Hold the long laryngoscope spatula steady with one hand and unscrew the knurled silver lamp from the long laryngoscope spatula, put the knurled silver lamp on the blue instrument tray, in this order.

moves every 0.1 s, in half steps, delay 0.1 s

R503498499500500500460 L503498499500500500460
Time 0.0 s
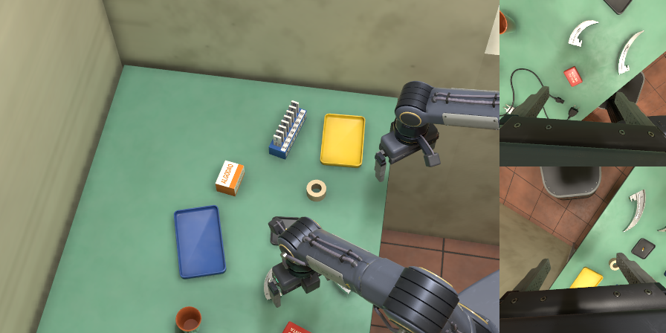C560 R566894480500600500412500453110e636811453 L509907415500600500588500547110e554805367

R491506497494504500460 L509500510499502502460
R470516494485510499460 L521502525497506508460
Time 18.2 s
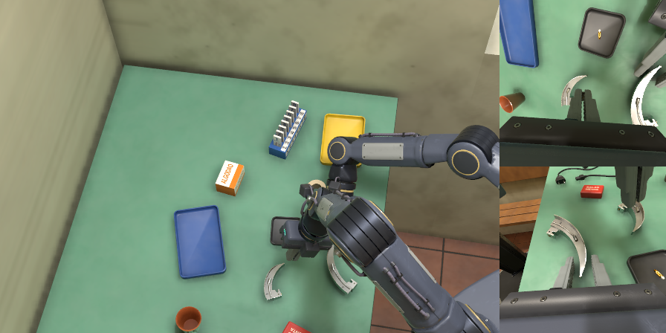C560 R528949458483559421403502522028e602877478 L502935447467594497594533510004e534817403

R507454528 L405496517506502483500e442540477
R509442527 L406502519506502483500
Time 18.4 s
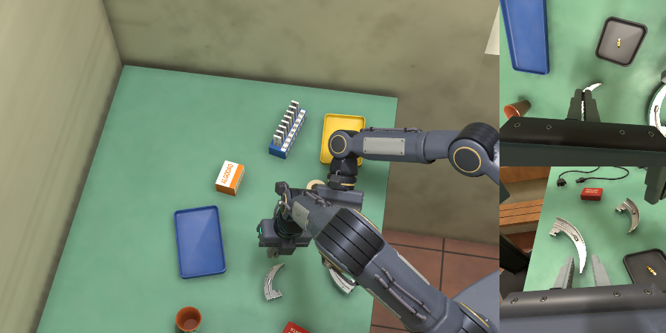C560 R529945461483559421403502522028e602876478 L491935449474596499596526511004e529820401

R509438522 L405506521506500483500
R507442515 L408510524506500483500
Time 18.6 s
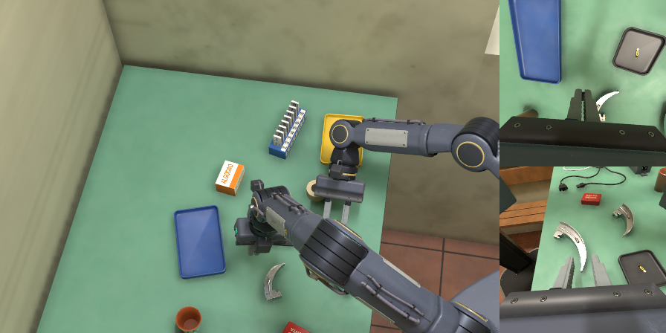C560 R529939464483559421403502522028e604873479 L480935451480598501597519511004e523825398

R505452508 L410514527506502483500
R504474501 L417522530506502483500
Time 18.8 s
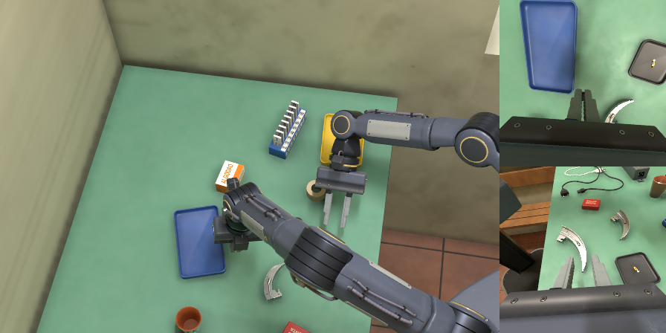C560 R530933465483559421403502522028e605869480 L470937454487599503599512511004e516832399

L423526530505500485500
R503498499 L442528526504500489500
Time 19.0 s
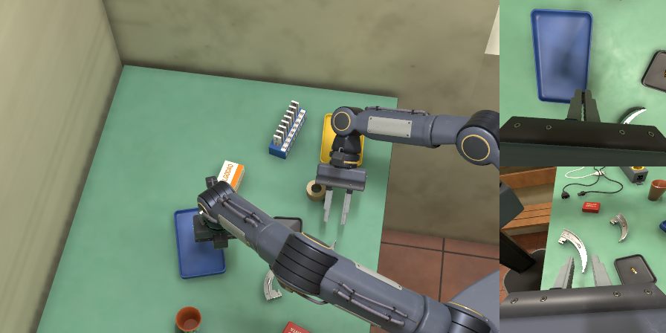C560 R530931466483559421403502522028e605867480 L461940457495600505599505511004e511841400

L465524519505500493500
L484512509
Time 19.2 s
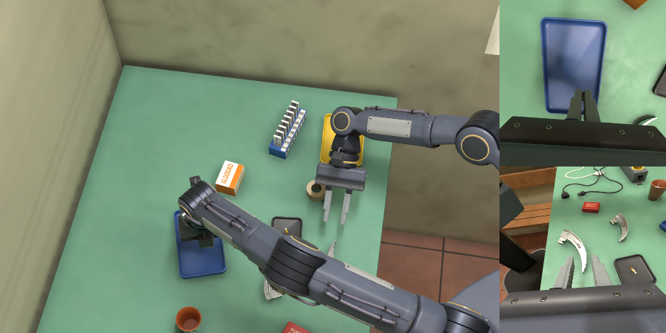C560 R529931466483559421403502522028e605867480 L455943460499600506599500511004e506851404

L497502503
hold
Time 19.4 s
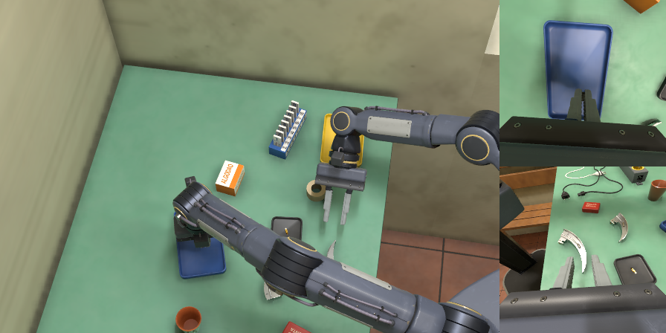C560 R530931466483559421403502522028e605867480 L454944461500600507599500511004e505855405

hold
hold
hold
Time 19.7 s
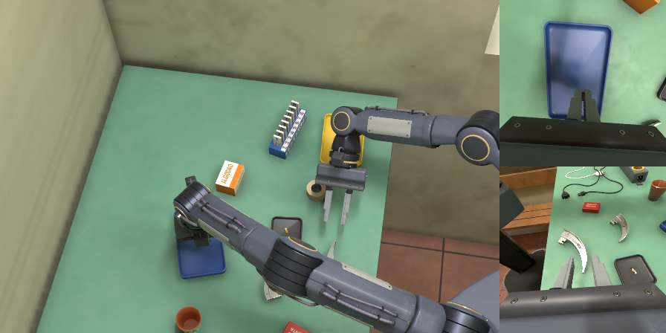C560 R530931466483559421403502522028e605867480 L454944461499600507599500511004e505854405

L503516499
L503534499
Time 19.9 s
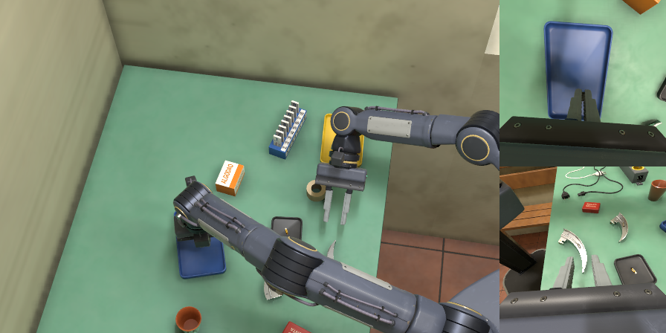C560 R530931466483559421403502522028e605867480 L454944461499600507599500511004e505854405

L503534499
L501520498
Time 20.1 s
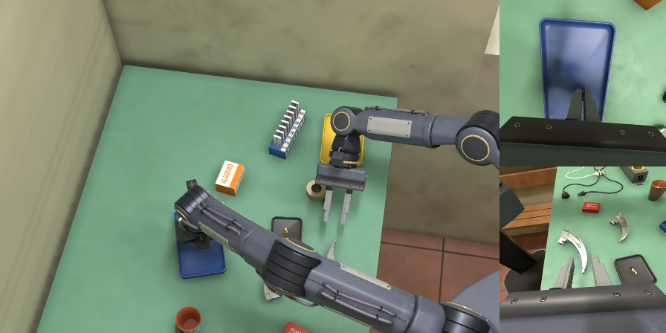C560 R530931466483559421403502522028e605867480 L454949461499600507599500511004e505857406

L503512499
L503506499
